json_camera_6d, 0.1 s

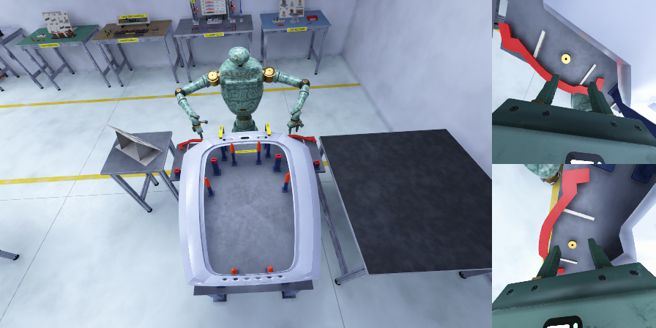R -410 -257 1838, 5 57 82, 52 68 -51, 52. L 417 -286 1812, 8 60 80, -93 32 -15, 55. Base. Camera 1481, -4 -60 -80
{"right": {"position": [-0.410, -0.257, 1.838], "rotation": [0.850, -0.456, 0.264, 0.524, 0.683, -0.508], "gripper": 0.052}, "left": {"position": [0.417, -0.286, 1.812], "rotation": [0.351, 0.733, -0.582, -0.933, 0.324, -0.155], "gripper": 0.055}, "base": [0.000, 0.000, 0.000]}

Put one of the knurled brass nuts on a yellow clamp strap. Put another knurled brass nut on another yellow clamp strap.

{"right": {"position": [-0.434, -0.226, 1.874], "rotation": [0.938, -0.299, 0.176, 0.345, 0.754, -0.559], "gripper": 0.055}, "left": {"position": [0.448, -0.253, 1.847], "rotation": [0.375, 0.726, -0.576, -0.925, 0.332, -0.184], "gripper": 0.055}, "base": [0.000, 0.000, 0.000]}
